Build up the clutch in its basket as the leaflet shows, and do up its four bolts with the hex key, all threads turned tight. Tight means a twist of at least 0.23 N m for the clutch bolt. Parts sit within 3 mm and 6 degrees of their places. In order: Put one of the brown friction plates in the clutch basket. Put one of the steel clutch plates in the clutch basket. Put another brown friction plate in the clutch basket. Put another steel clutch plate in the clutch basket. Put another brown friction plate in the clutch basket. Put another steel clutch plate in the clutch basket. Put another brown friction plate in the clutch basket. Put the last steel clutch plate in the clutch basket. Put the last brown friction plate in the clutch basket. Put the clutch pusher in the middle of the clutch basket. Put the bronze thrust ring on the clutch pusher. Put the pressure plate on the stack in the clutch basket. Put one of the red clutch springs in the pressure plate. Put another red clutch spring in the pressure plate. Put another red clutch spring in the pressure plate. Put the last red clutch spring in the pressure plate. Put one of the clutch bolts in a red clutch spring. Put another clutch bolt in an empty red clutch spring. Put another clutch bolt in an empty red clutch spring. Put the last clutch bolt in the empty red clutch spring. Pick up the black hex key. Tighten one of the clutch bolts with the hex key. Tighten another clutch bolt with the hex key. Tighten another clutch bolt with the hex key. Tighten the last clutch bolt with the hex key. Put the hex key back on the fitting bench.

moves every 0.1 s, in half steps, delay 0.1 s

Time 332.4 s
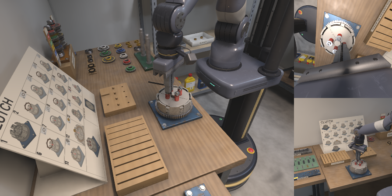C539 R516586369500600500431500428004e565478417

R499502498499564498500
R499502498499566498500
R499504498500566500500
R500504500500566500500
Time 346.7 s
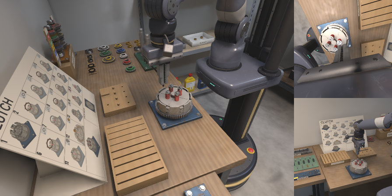C539 R512577369500600500415500448004e566476420

R519506507500442500500
R509518504500470500500
R504516502
hold
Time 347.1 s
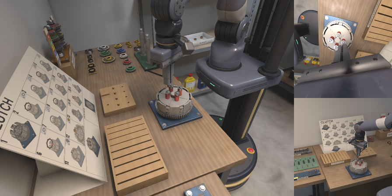C539 R515580369500600500433500426004e567476420

R501500502500500500500
hold
R499498503
R499498503
hold
R498498501
hold
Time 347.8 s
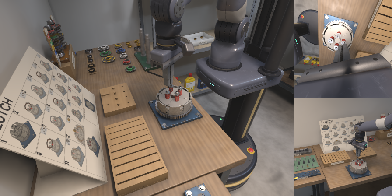C539 R515580369500600500433500425004e567476420

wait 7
R501500502
hold
hold
hold
hold
hold
hold
R501498502500490500500
R501498502500482500500
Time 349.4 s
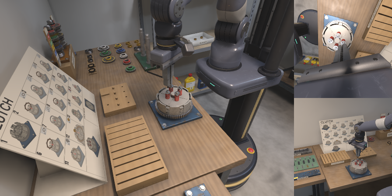C539 R515580369500600500435500424004e567476420

R499498503500478500500
R498500501500478500500
R498500501500480500500
R501500502500480500500
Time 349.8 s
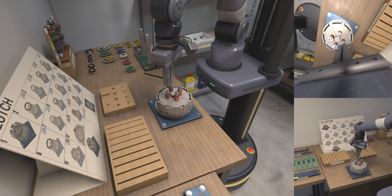C539 R514580369500600500448500414004e566477420

R501510502
R501520502
R499520503
R499514503
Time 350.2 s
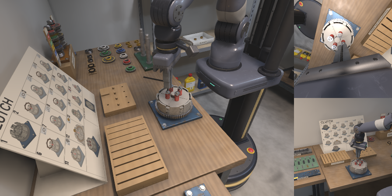C539 R515583369501600500453500412004e565477419

hold
R501502502
hold
hold
R501502502500526500500
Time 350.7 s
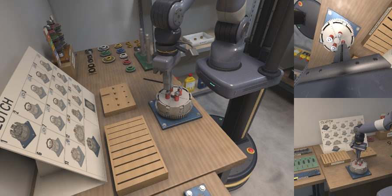C539 R514584369500600500453500412004e565477418

R501502502500552500500
R501502502500562500500
R501498502500492500500
hold
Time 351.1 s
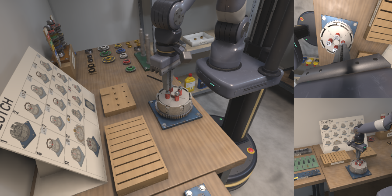C539 R514584369500600500435500424004e565477418

hold
hold
hold
R501502502500518500500
R500502500499536498500
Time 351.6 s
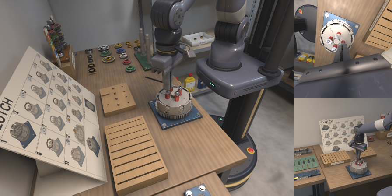C539 R514584369500600500439500421004e565477418

R500502500499540498500
R500502500498538501500
R500502500498526501500
hold
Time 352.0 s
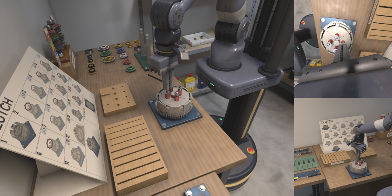C539 R514584369500600500421500439004e565477418

hold
R500502500498490501500
R500498500498478501500
R500486500498482501500
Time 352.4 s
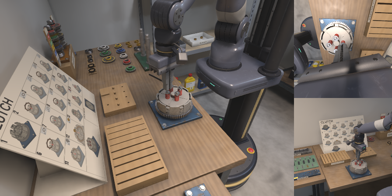C539 R514584369500600500423500436004e565477418

R499474503
R499478503
hold
hold
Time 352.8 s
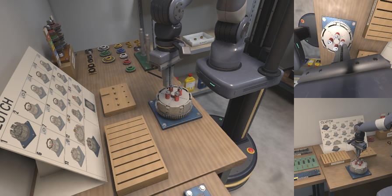C539 R514580369500600499427499432004e566477420

hold
R513500506500498500500
R525500510500494500500
R537498514500492500500
R546500516500492500500
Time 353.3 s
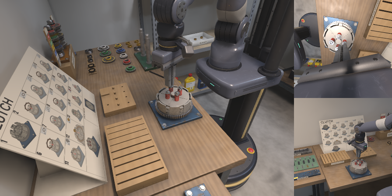C539 R518581370500600500428500430004e569475422

R542500514500492500500
R531500511502492499500
R516498507
R505498504499498498500
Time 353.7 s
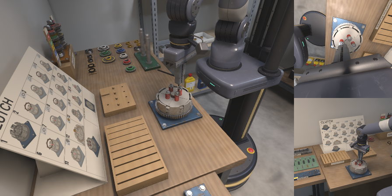C539 R526581373500600500433500426004e573474424

hold
hold
hold
R501502502
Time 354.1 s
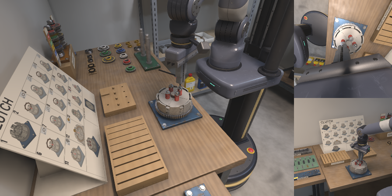C539 R526581373501600500433500426004e573474424

R501506502
R501510502
R501512502
hold
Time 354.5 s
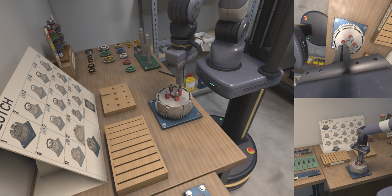C539 R526583373500600500433500426004e573474423

hold
R500502500500548500500
R500504500500598500500
R500504500500620500500
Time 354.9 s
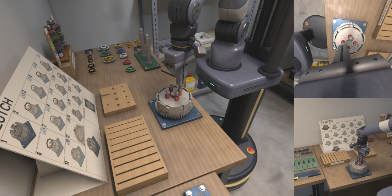C539 R526583373500600500411500454004e572474423

R500504500499620498500
R501504502499622498500
R501504502499622498500
R501504502499622498500
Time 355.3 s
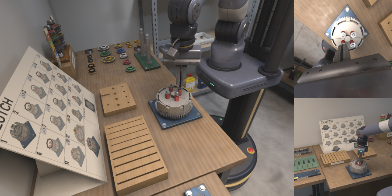C539 R526583373500600500408500540004e572474423

R501504502499622498500
R501504502500624500500
R501504502500622500500
R503504501499622498500
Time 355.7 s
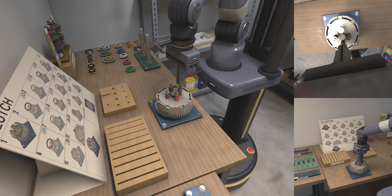C539 R526583373500600500474500596004e573474423

R502504499499622498500
R502504499499620498500
R502504499497622499500
R502504499497624499500
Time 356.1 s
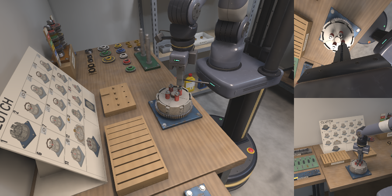C539 R526583373500600500560500580004e572474423

R502504499497620499500
R502504499499620498500
R502504499499622498500
R502504499497622499500
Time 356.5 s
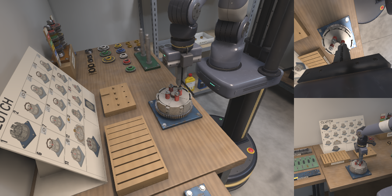C539 R526583373500600501600500504004e572474423

R502504499497614499500
R500504500499572498500
hold
hold
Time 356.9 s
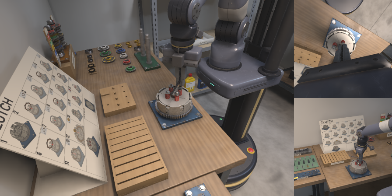C539 R526583373500600500588500452004e572474423

hold
R500484500498460501500
R500468500498418501500
R500472500498396501500
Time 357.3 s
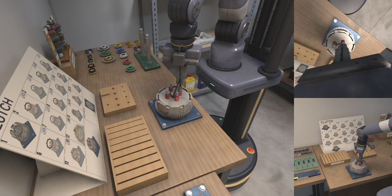C539 R526580373500600500598500480004e574474425

R501490502500388500500
R501500502501380502500
R501502502501380502500
R501502502500380500500
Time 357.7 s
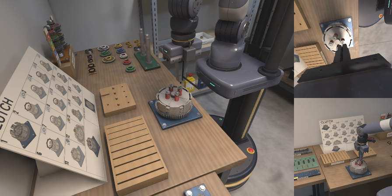C539 R526579373500600500579500562004e574473425

R499502503500380500500
R499500503500380500500
R501500502500380500500
R500502500500380500500
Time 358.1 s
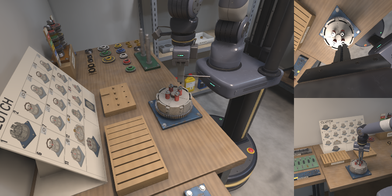C539 R526579373500600500502500600004e574473425

R499502503501378502500
R499500503501380502500
R501500502500380500500
R501502502500380500500
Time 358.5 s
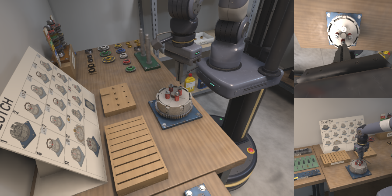C539 R526580373500600500422500563004e574474425

R501502502500380500500
R501502502500380500500
R498500501500380500500
R499500503499380503500
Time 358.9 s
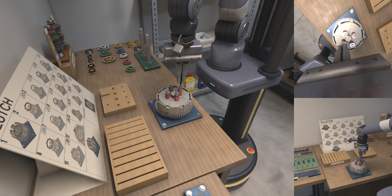C539 R526580373501600500402501478004e573474424

R501502502499380503500
R501502502501380502500
R499502503500380500500
R499502503500378500500
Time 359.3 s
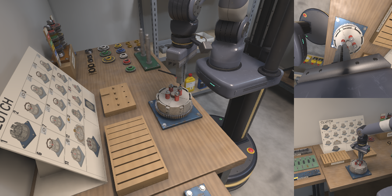C539 R526581373500600500456500410004e573474424

R501506502500388500500
R500510500501430502500
R500512500498474501500
hold
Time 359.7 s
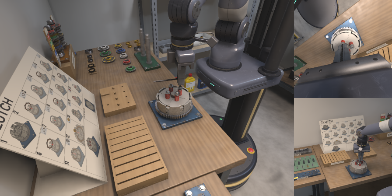C539 R526582373500600500508500400004e573474424

hold
R500502500500500500500
hold
R500500500500508500500
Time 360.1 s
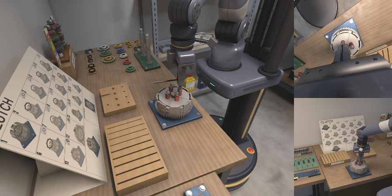C539 R526583373500600500509500400004e573474423

R500500500500550500500
R500502500497594499500
R500502500497614499500
R500502500499618498500
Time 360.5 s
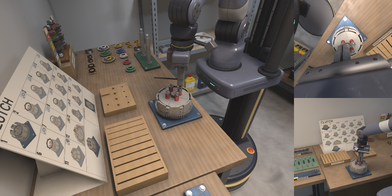C539 R526583373500600500453500412004e573474423

R500502500499620498500
R500502500499622498500
R500502500500620500500
R500502500500620500500
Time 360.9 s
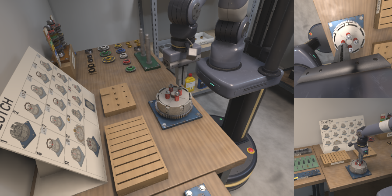C539 R526583373500600500402500480004e572474423

R500502500497620499500
R500502500497620499500
R500502500499620498500
R500502500499620498500
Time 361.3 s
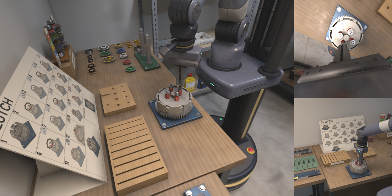C539 R526583373500600500423500563004e572474423

R500502500497620499500
R500502500497620499500
R500502500499620498500
R500502500499620498500
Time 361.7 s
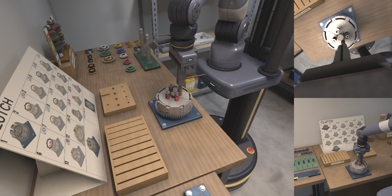C539 R526583373500600500499500600004e572474423

R500502500498620501500
R500502500498620501500
R500502500497620499500
R500502500497620499500
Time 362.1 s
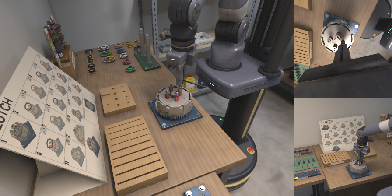C539 R526583373500600500577500564004e572474423

R500502500499620498500
R500502500499620498500
R500502500500620500500
R500502500498612501500
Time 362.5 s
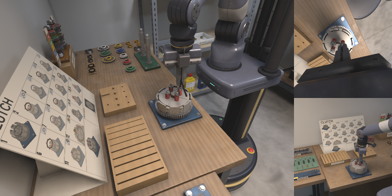C539 R526583373500600500598500481004e572474423

R500502500498570501500
R500502500498528501500
hold
hold
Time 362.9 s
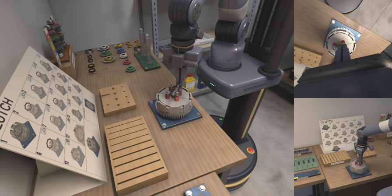C539 R526583373500600500587500451004e573474423

R500482500500460500500
R500466500500418500500
R501474502500396500500
R501492502500386500500
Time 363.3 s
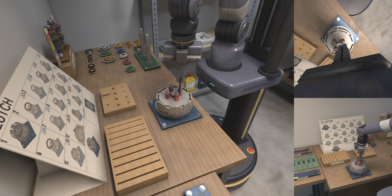C539 R526579373500600500600500499004e574473425

R501500502500380500500
R499500503500380500500
R499502503500380500500
R501502502500380500500
